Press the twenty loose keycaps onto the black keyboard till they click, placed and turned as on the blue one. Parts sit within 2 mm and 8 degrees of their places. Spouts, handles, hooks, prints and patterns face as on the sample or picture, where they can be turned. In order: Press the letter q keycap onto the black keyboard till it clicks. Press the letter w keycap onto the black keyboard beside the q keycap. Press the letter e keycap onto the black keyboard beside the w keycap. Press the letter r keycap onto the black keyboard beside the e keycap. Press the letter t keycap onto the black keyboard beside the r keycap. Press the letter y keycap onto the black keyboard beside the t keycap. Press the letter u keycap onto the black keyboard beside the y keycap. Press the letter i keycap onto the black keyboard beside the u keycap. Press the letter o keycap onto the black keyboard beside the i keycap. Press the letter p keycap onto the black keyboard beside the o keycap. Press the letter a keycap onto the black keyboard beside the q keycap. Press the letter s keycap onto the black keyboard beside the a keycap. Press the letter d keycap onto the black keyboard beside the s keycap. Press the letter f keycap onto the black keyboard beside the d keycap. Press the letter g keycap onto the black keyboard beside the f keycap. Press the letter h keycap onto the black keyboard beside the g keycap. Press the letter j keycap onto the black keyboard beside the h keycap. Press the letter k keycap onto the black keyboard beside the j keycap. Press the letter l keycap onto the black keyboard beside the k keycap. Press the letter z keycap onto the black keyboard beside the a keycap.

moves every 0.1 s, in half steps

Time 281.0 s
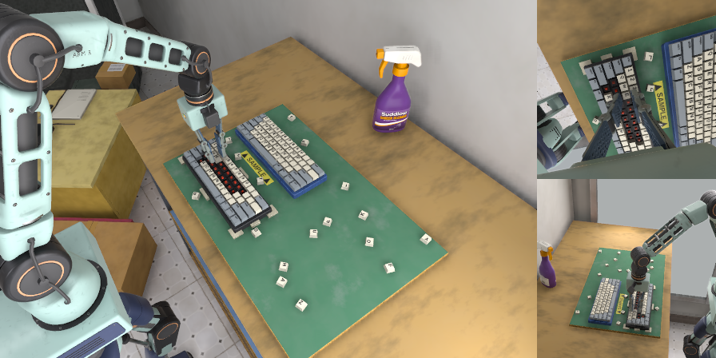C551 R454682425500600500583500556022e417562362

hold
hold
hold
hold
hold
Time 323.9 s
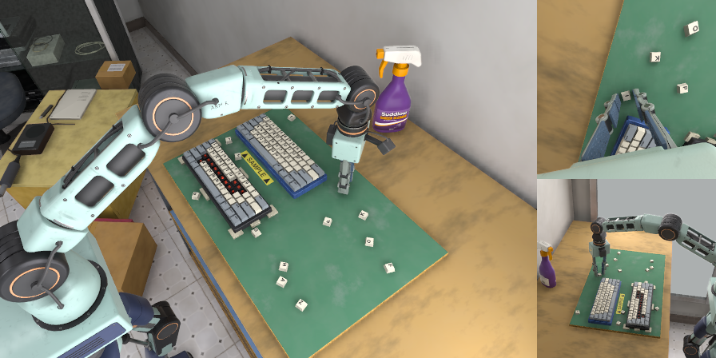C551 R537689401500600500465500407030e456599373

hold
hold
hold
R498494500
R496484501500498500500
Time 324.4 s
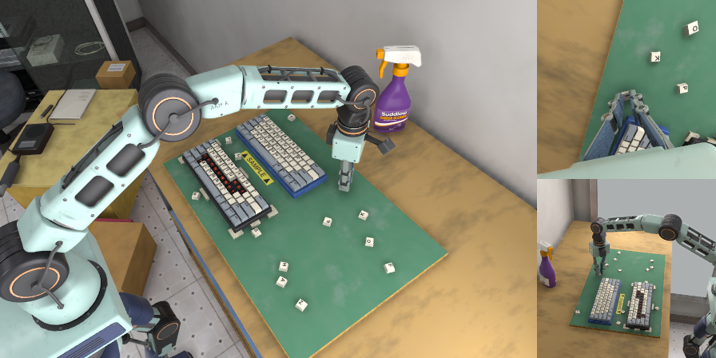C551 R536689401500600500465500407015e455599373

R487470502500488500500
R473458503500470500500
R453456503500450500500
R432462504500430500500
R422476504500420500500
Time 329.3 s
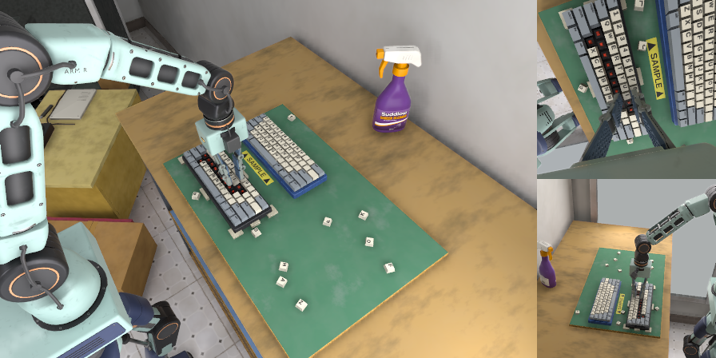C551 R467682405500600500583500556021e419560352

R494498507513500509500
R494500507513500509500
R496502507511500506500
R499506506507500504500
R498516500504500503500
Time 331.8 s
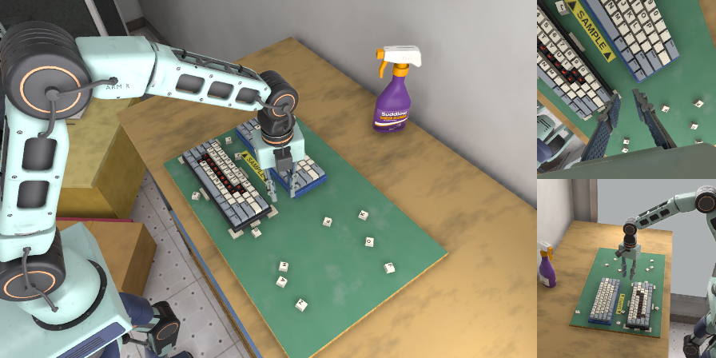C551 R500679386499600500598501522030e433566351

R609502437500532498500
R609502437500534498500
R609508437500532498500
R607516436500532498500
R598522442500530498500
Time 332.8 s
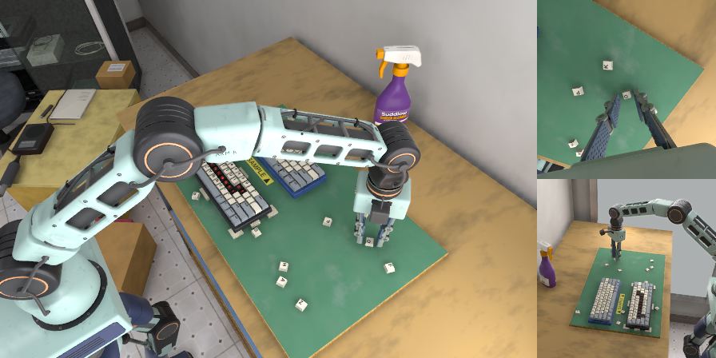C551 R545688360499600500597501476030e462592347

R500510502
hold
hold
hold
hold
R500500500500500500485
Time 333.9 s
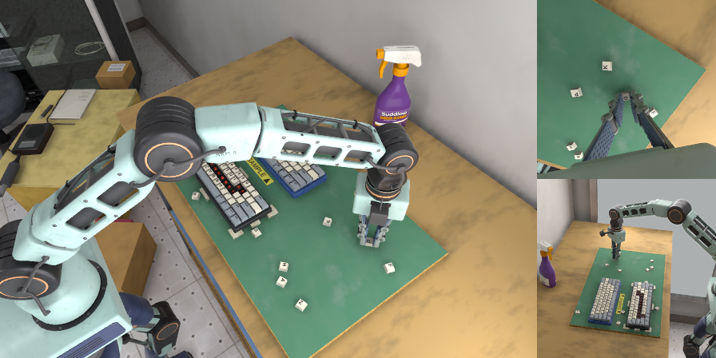C551 R545689361500600500597500476015e462592347

R484470509500514500500
R465456519500530500500
R440454533500552500500
R417462546500574500500
R403478554500586502500
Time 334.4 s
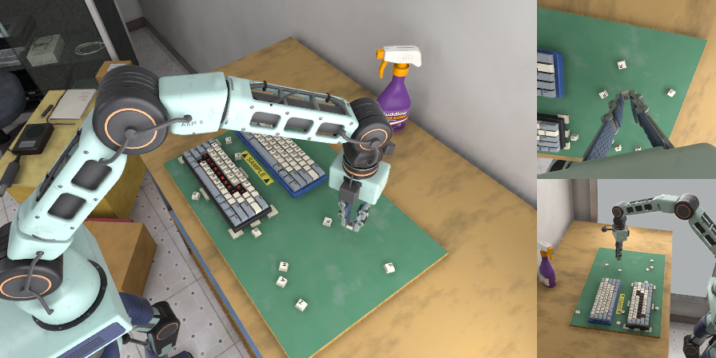C551 R535679366501600500585500448015e450579351

R397490556500590502500
R397498556500592502500
R395500556502594502500
R397500556502592502500
R397500556501592504500
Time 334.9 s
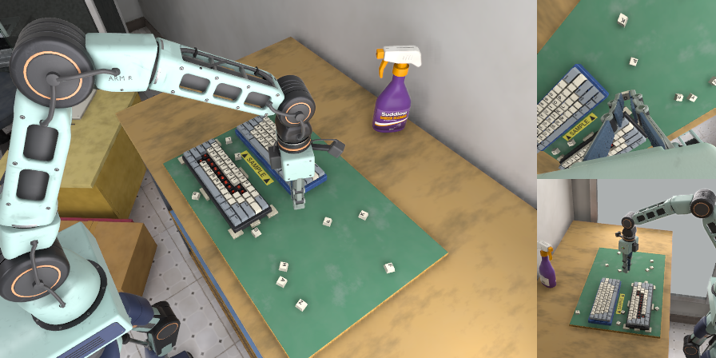C551 R503677383501600500506500400015e428566359

R397500556499592504500
R399500555500592502500e429480518
R401500555500590502500
R408504551502582502500
R431508537500564502500
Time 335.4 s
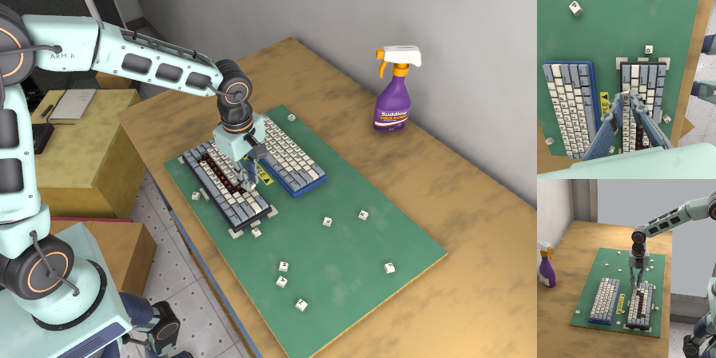C551 R476678398501600500430501429015e410560362

R459510522500540502500
R479510512500520502500
R491510504
R500508502
R502504500502500500500
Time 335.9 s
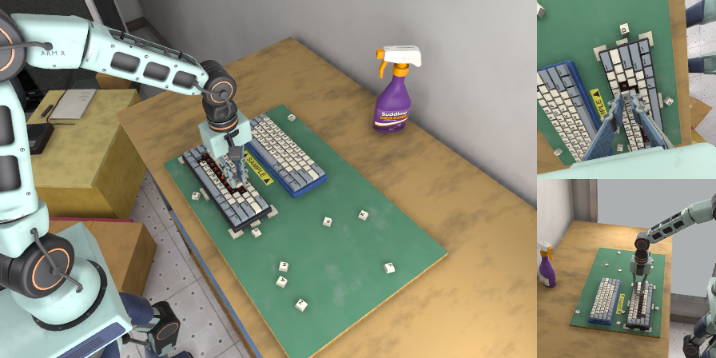C551 R470680401500600499417500444015e407560364

hold
R498500500500500500500
hold
R500500500
hold
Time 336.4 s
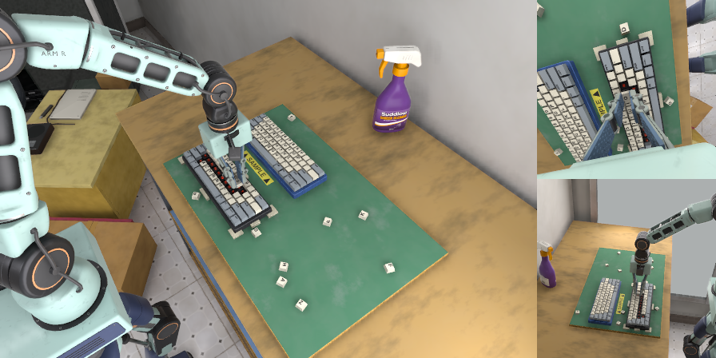C551 R469680401500600500417500444015e407560364

hold
hold
R500502502
R500506502
R500508502
R500510500
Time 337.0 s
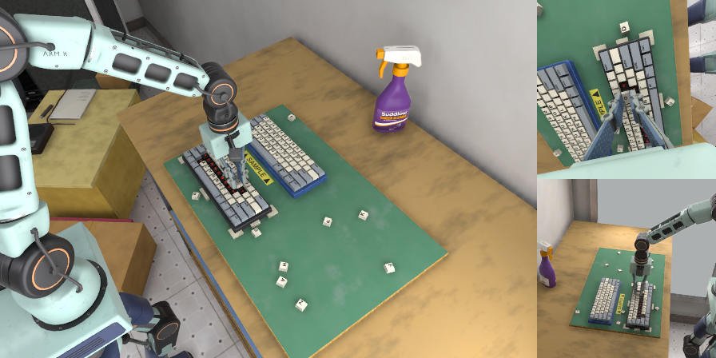C551 R470681401500600500417500444015e407561364

R500508500
R500506500
R500504500
hold
hold
R500500500500500500506
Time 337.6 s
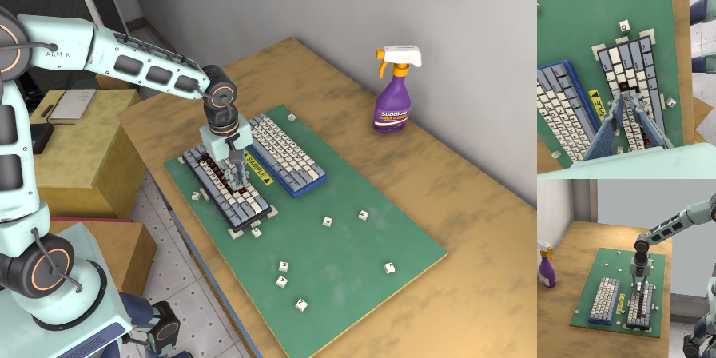C551 R469683401500600500417500444015e408561365

hold
hold
R500498500
R500496500
R500494500
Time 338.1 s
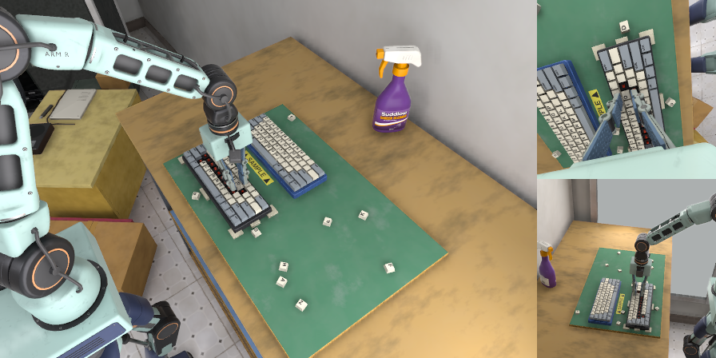C551 R469682401500600500417500444022e408561365

hold
hold
hold
hold
hold
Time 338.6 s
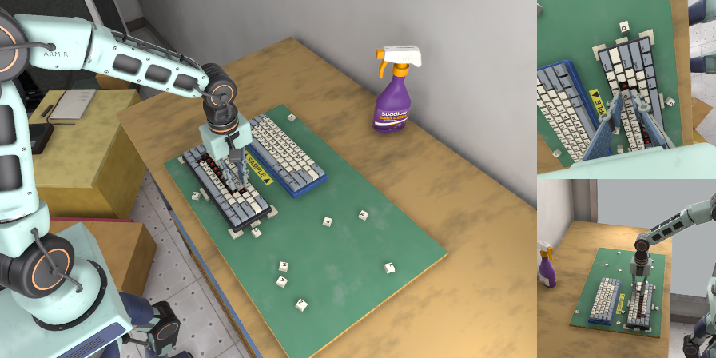C551 R469682401500600500417500444022e407561364

hold
hold
R503498495495500497478
R506498489489500494500
R506498491487500491500
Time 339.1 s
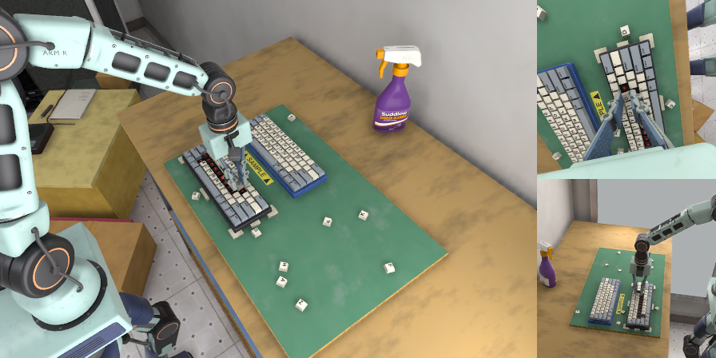C551 R470681400502600496417500444012e407561365

R506500493489500492500
R503502495491500494500
R503506496493502496500
R500506498496508497500
R498506498498514500500
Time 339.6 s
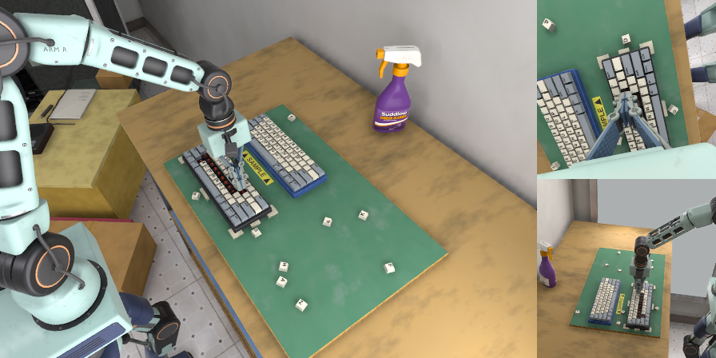C551 R471682399507599488416500446000e405562368

R498504498500516500500
R500504500500516500500
R500504500500514500500
R500504500500512500500
hold
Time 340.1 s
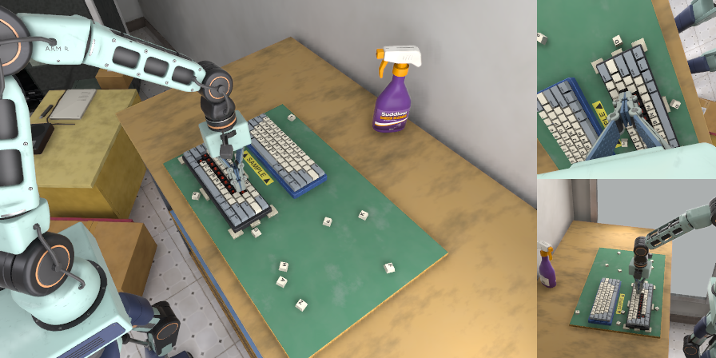C551 R471683398506599487410500457000e405563370

hold
hold
R498512500
R498522498
R496530497
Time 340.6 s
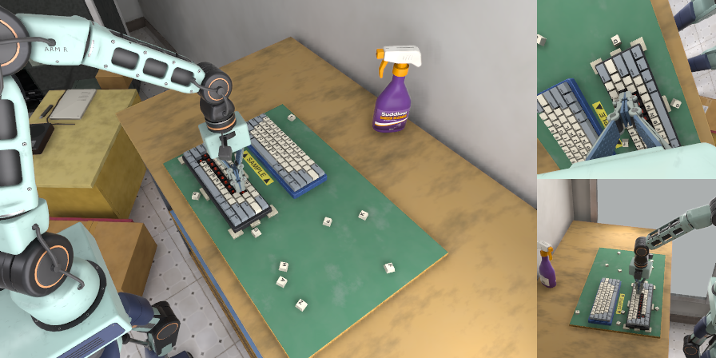C551 R471683398506599489409501459000e405562370

R496536497
R496538497
R496536497
R498520500
R500504500
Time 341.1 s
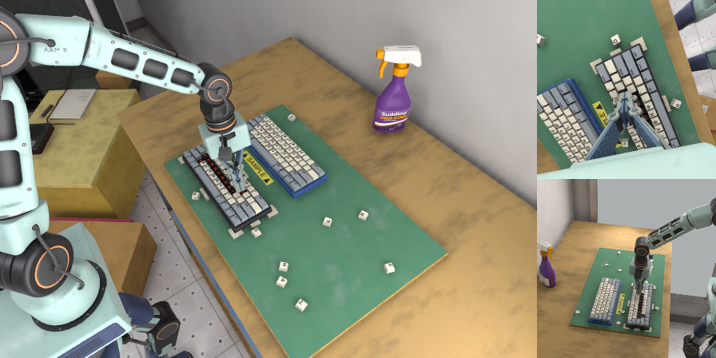C551 R471683398506599488409501459000e405562370

R500500500
R500500500
hold
hold
R502494498504500501524
R509486498507498504500
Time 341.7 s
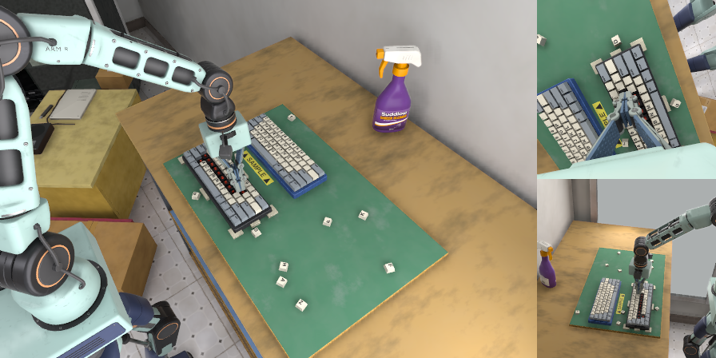C551 R471683398506599488409500459000e405562369

R527482489511490506500
R547484481513480507500
R574490468513470507500
R592496460509462506500
R601502453505456503500
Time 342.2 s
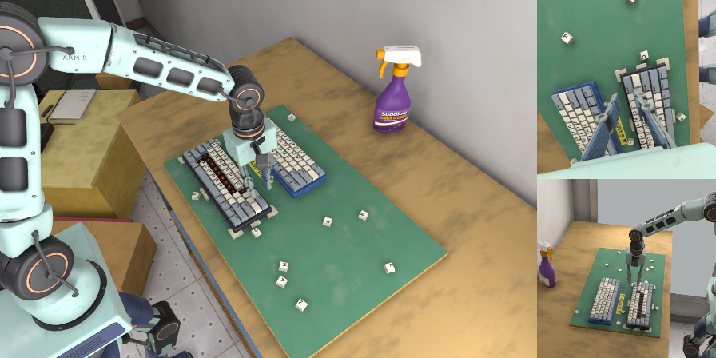C551 R483679393501600498418500443030e416563365

R603504454502456500500
R606508452500456498500
R601514453500456498500
R595522456500460498500
R581528462500466498500
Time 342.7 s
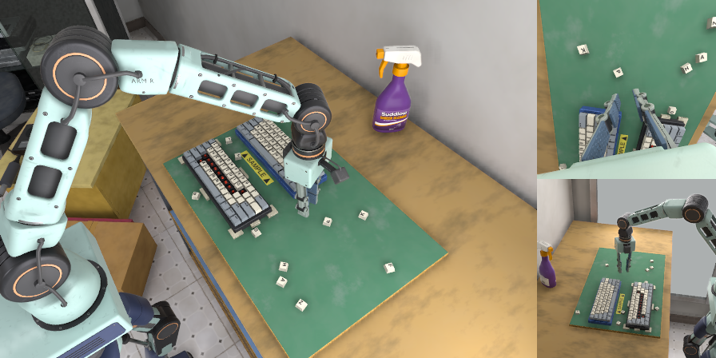C551 R514682379499600500450500413030e437573364

R554528474500476498500
R531526486500486498500
R513520497
R504514499
R500508500498500498500
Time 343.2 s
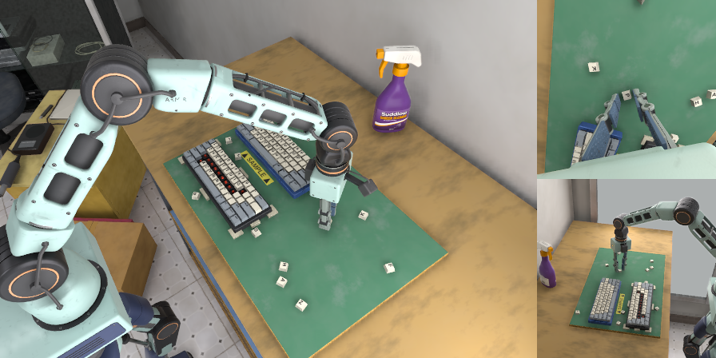C551 R523689375499600500462500408030e445579363

hold
hold
R500500500
hold
hold
R500500500500500500485
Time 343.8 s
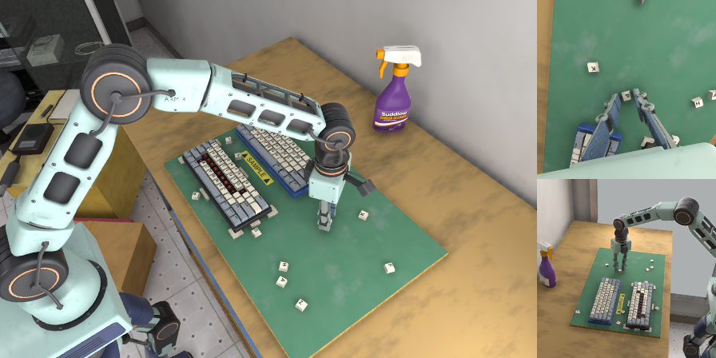C551 R523689375500600500462500408030e445579363

hold
hold
hold
R500498500
R498488502500498500500
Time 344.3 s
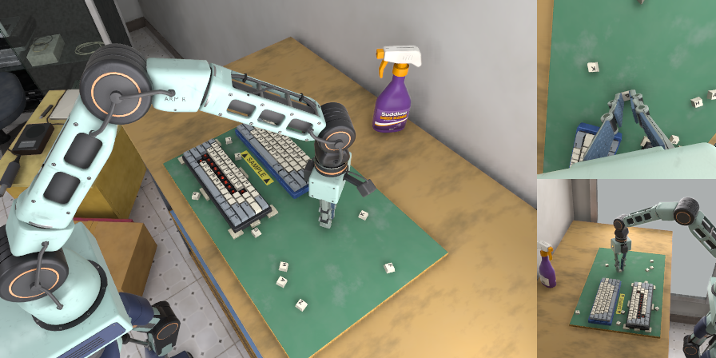C551 R523689375500600500462500408016e445579363

R495476503500492500500
R484462507500478500500
R473456511500462500500
R458460518500440500500
R446470524500422500500
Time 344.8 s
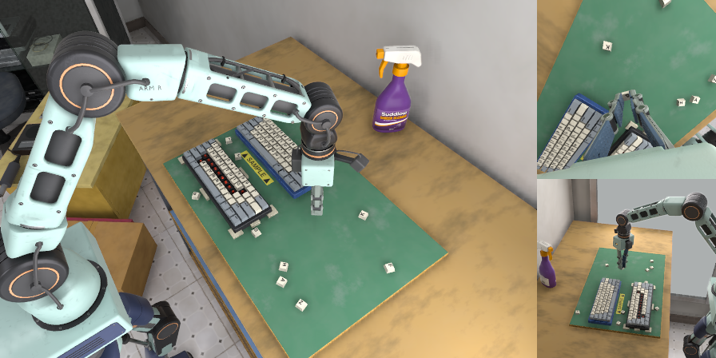C551 R515679379500600500499500400016e438573360

R442484525500416500500
R440496524500412502500
R439500526500410502500
R439500526500412500500
R439500526500412500500
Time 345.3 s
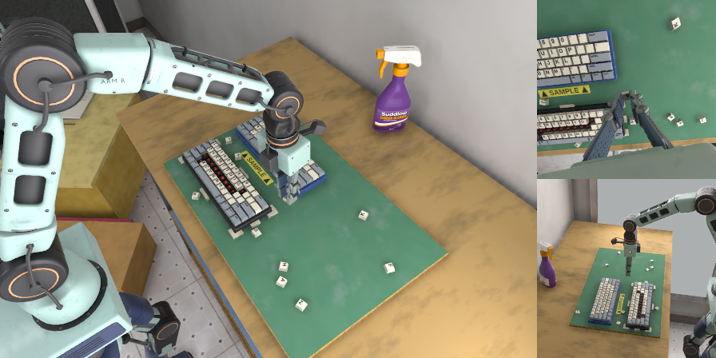C551 R498677386500600500574500433016e429565354

R439500526500412500500
R442500525500414500500
R440500524498412500500
R439500526500412500500
R441500527500414502500
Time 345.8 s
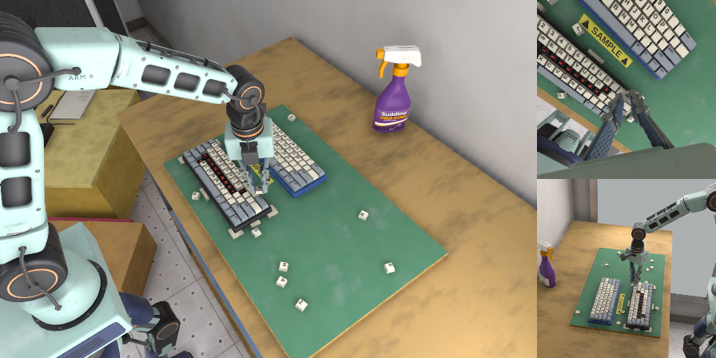C551 R482677393501600500599499511016e421560350

R447502522500420502500
R453506521500432500500
R467510514500452500500
R482512509500472502500
R493512505500488502500
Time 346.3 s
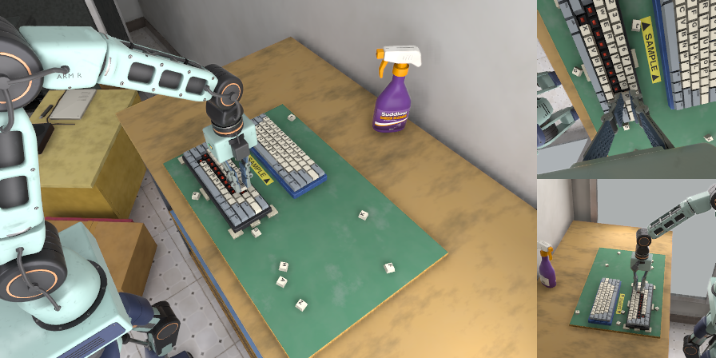C551 R472680397500600500583500556016e418559349

R498508502
R500504500
hold
hold
R500500500
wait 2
R500504500
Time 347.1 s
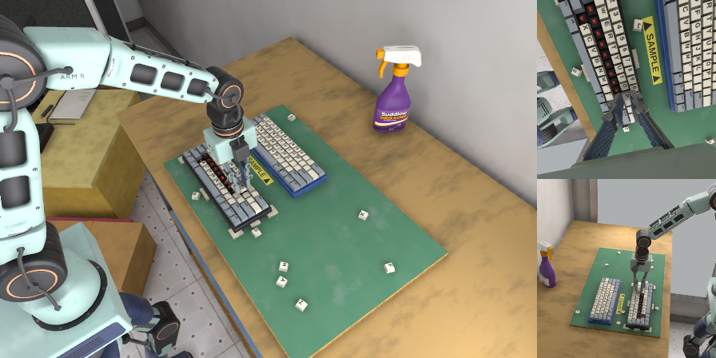C551 R472680397500600500583500556016e419559349

R500506500
R500508500
R500508500
R500508500
R500508500
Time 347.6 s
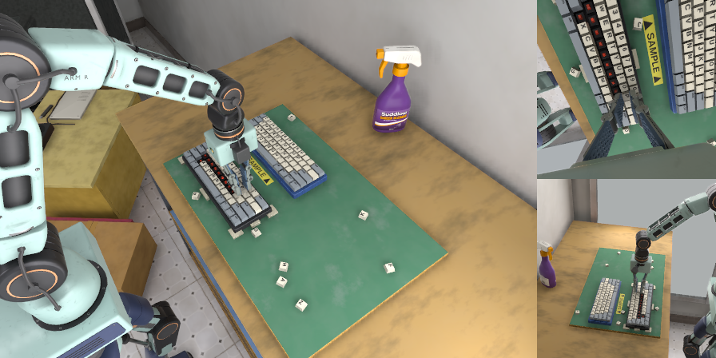C551 R472682397500600500583500556016e420559350

hold
hold
R500502500500500500506
R500500500
hold
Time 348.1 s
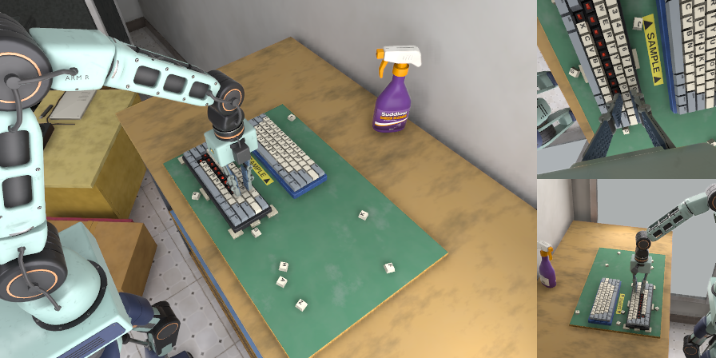C551 R472683397500600500583500556022e420560350

R500500500
R500496500
R500494500
hold
R500498500
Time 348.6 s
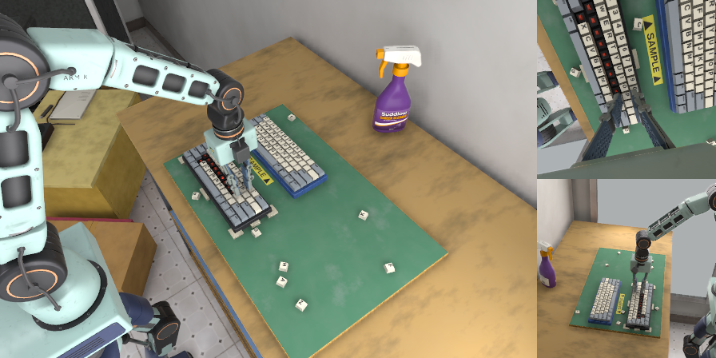C551 R472682397500600500583500556022e420559350

hold
hold
R497500504505500503478
R495498505511500506500
R494498507513500507500
R494500507513500509500
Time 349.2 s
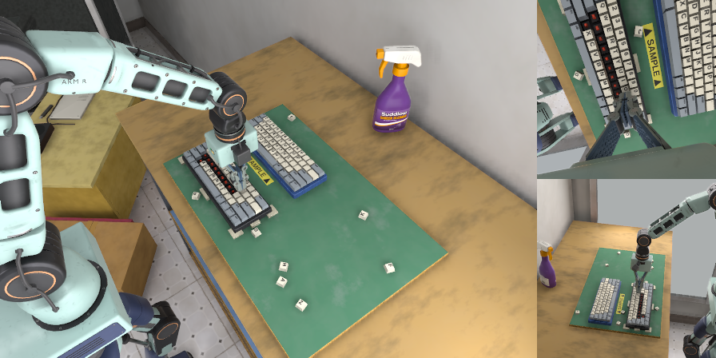C551 R471681398495600507583500556000e420559348

R496502507509500506500
R499506504507500504500
R498516500
R496526497
R496530499
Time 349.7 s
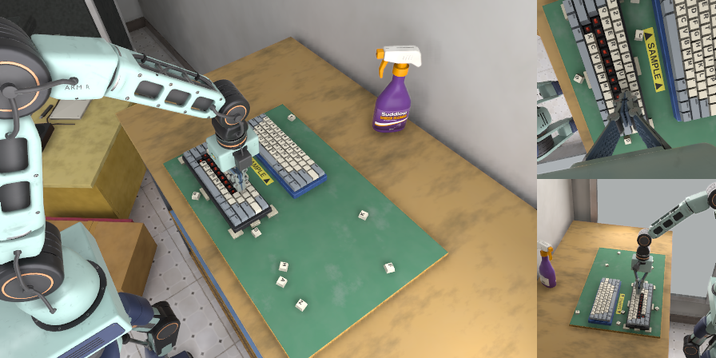C551 R471683399494599512583499556000e422559347

R496536499
R495538497
R496536499
R498520500499500506500
R500504502
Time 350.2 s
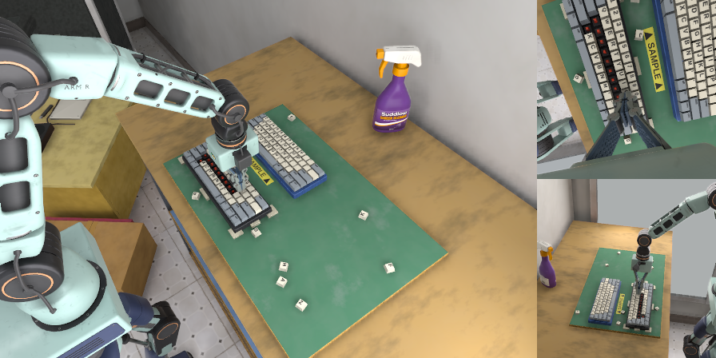C551 R471683399493599511583500556000e422559347

R500500502
hold
hold
R500494498496502497524
R504486493493504494500
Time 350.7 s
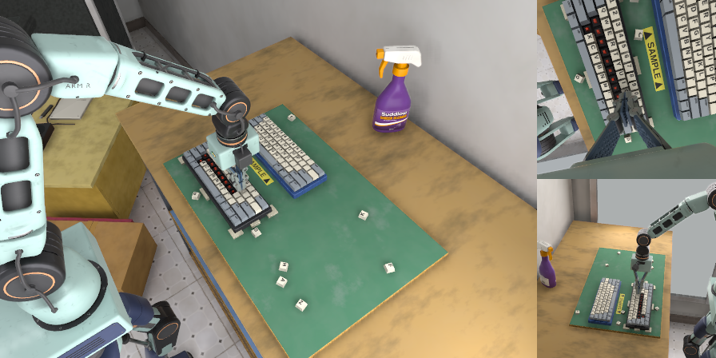C551 R471682398494599510584500555003e422559347

R512482470489514494500
R524482444487530493500
R533490417489544496500
R542498394491556496500
R546502383494562499500
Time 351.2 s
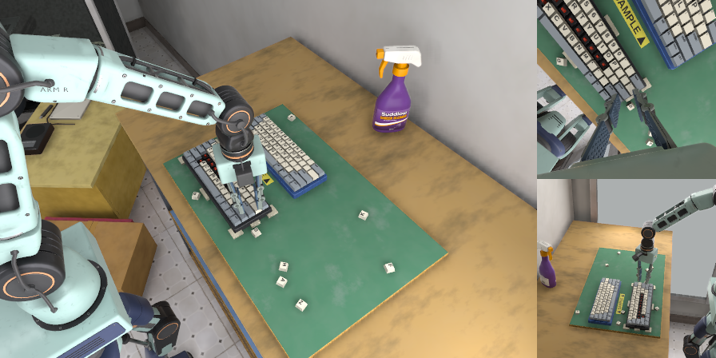C551 R480679377500600501598500519030e417557344

R547502379496566499500
R547506379498564500500
R546514383500562500500
R543522390500558500500e532510492
R537528408498550500500
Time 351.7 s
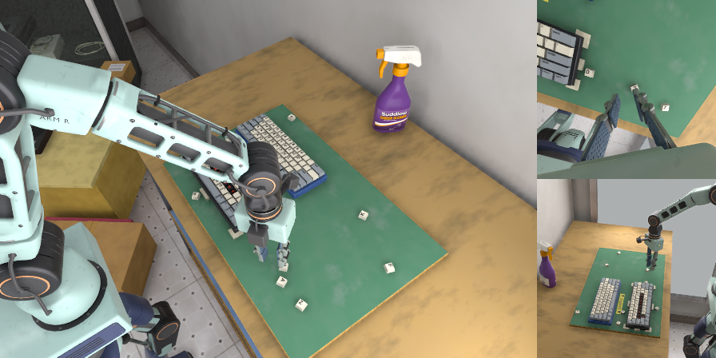C551 R491682348500600501594500466030e422558338

R525528436498536500500
R516526462498520500500
R508522483498508500500
R501516496
hold
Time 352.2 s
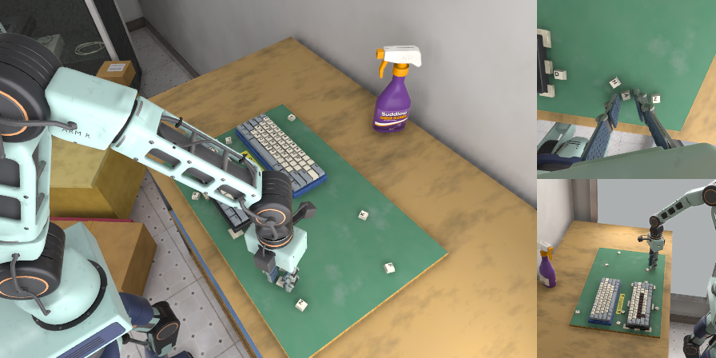C551 R495689338500600500586500449030e429561338

R500502502
hold
R500502500
hold
R500500500
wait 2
R500500500500500500485
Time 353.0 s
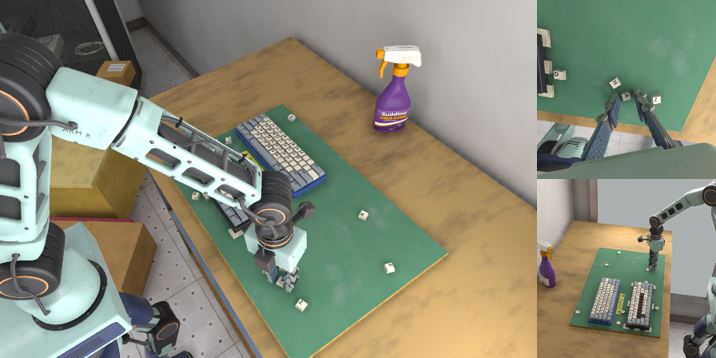C551 R495689338500600500586500449030e429561338

hold
hold
hold
hold
hold
R500494502
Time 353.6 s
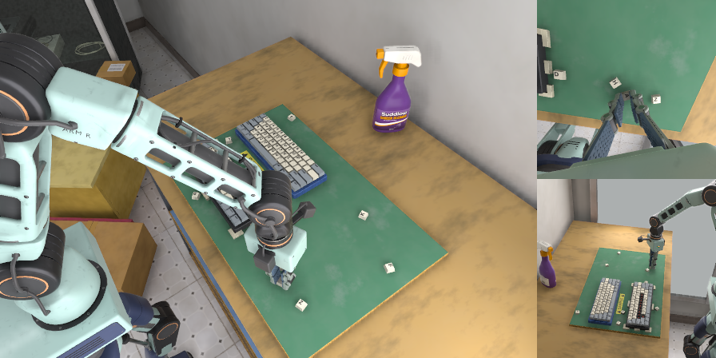C551 R495689338500600500586500449016e429561338

R497482504
R491468516500494500500
R480458537500486500500
R466456565500478500500
R451464588500470500500
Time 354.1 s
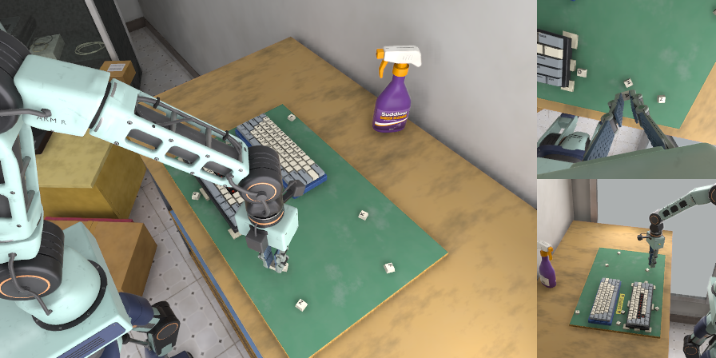C551 R492681344500600500590500456016e420557338

R445478601500464500500
R442492606500462500500
R443498611502462502500
R441500610502460502500
R443500609500460500500
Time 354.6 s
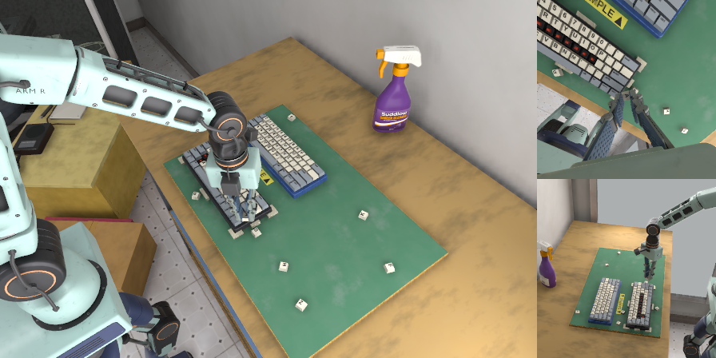C551 R475677376500600500600500493016e412555342

R441500610500462500500
R440500612502462502500
R441502608502462502500
R441500610502460500500
R441500610502460500500
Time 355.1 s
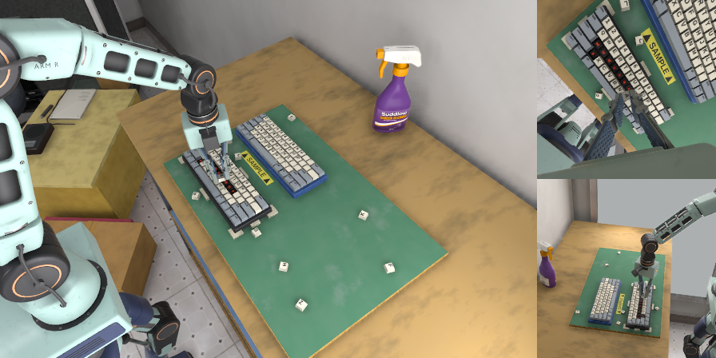C551 R458677406500600499595500530016e412557351

R446502603502464500500
R451506592502468500500
R461508572502474500500
R474510546502484500500
R489510522502492500500
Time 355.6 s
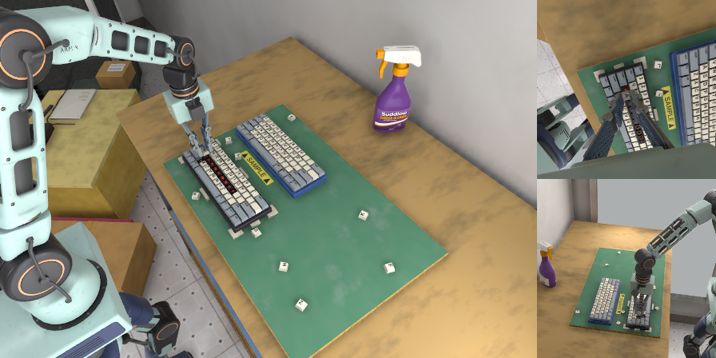C551 R446679428501600499584500555016e414561362

R496508507
R500506502
R500504500
hold
hold
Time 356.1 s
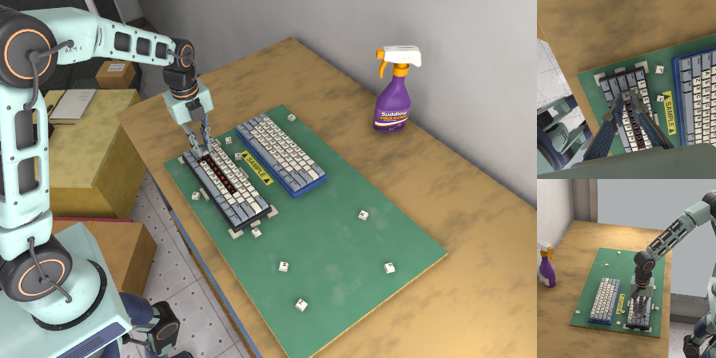C551 R445680429500600500583500556016e415561362

hold
hold
R500504498
R500506498
R500508498
R500510500
